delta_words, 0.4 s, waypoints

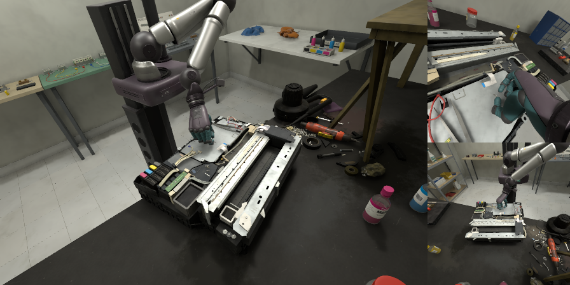R -58 491 614, 24 97 -5, -5 -4 -100, 5, tips 18 33 106, 18 61 108, 7 43 74, -10 40 66, -22 39 60. Base. Camera 583, -7 63 78, 99 11 0

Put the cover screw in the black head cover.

R right 3 down 12 near 1 ccw 2 open 1t500500500i500500500m500500500r500500500l500500500 B500500500
